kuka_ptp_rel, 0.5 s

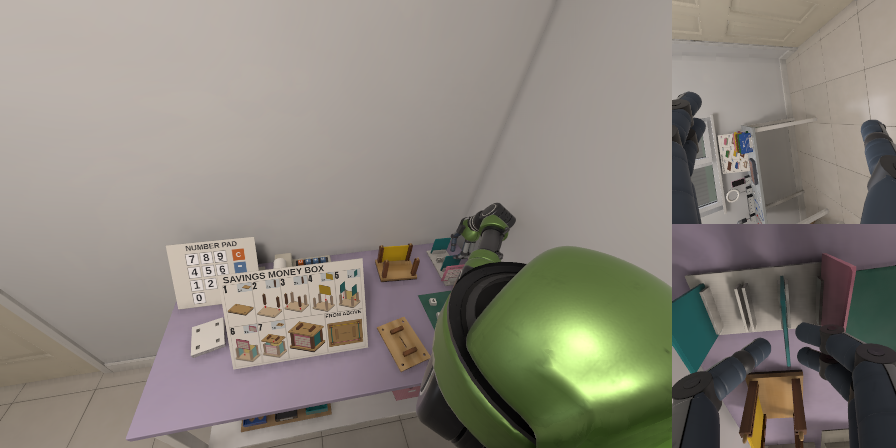R joints 68 50 45 32 -70 137, 399 -835 114, 6 13 -99, -89 46 1, 21, tips 0 -20 146, 12 18 146, -12 18 146. L joints 36 -7 135 0 -104 0, 446 487 201, 72 53 -44, -36 -26 -90, 126, tips 0 75 145, 12 -74 147, -12 -74 147. Torso joints 578. Base. Head -35 40. Camera 102 -51 834, 63 -44 -64, -57 -82 0

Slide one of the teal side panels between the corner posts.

R: PTP_REL {A1 0.06, A2 0.16, A3 -3.20, A4 1.01, A5 2.80, A6 -1.99}
R: GRIP(21.0)
